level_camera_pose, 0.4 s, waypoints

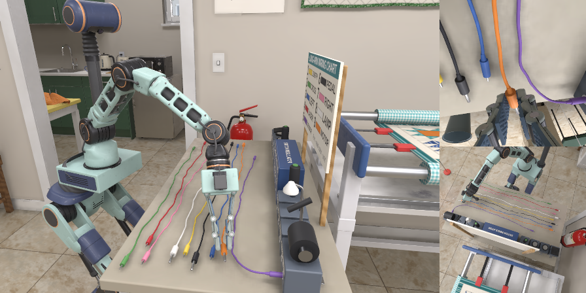R 6 486 613, 6 85 -53, 100 -2 8, 15. Base. Camera 548, 0 35 94, 100 0 0
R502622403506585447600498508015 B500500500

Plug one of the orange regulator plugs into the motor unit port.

R504617405521583449588507547000
